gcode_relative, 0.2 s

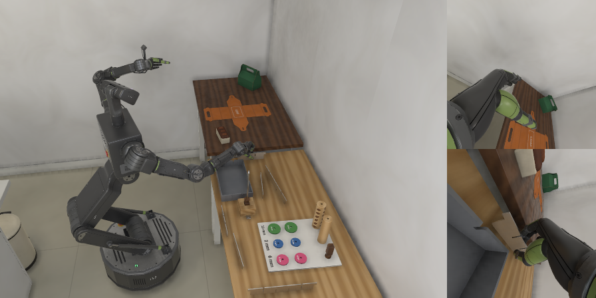R 737 -150 34, 58 -14 -80, 33 94 8, 18, tips 15 30 124, 23 64 125, 6 64 125, -10 40 66, -21 39 59. L 441 474 451, 97 3 -25, 10 -97 24, 96, tips 15 12 123, 21 -106 124, 4 -106 125, -13 -107 122, -28 -104 102. Base. Camera -196 -1592 1441, 36 70 -62, 89 -45 1

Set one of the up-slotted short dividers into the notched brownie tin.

T1 G91 G1 X0.3 Y0.0 Z-1.2 A0.0 B0.0 C0.0 S19.8
